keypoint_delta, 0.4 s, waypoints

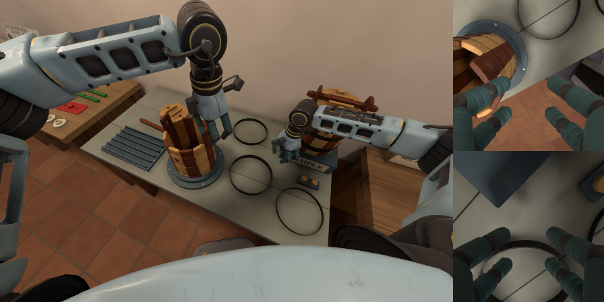R 234 533 352, 0 100 -2, 39 -2 -92, 35, tips 19 -26 131, 19 26 131, -19 26 131, -19 -26 131. L -38 307 275, 0 100 1, 57 1 -82, 35, tips 19 26 131, 19 -26 131, -19 -26 131, -19 26 131. Base. Head -9 55. Camera 632, 0 82 57, 100 0 0

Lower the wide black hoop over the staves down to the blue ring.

R487535513493500506506502502t500500500i500500500m500500500r500500500 L496519456516500527483500469t500500500i500500500m500500500r500500500 B500500500
